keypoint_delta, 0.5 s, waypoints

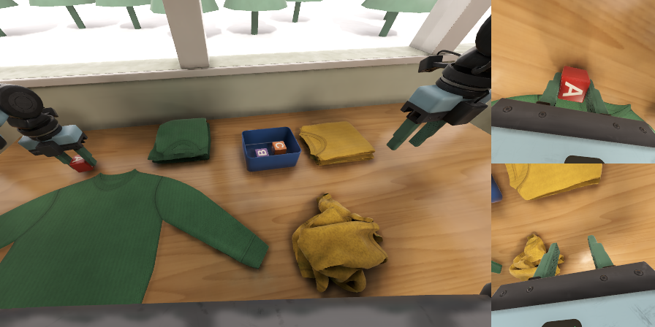R 364 251 278, 0 100 -1, 98 0 19, 50. L -509 391 333, 0 100 1, 96 0 27, 39. Base. Head -1 50. Camera 423, 0 76 65, 100 0 0

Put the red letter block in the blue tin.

R500500500 L508452501487500496514500504 B500500500
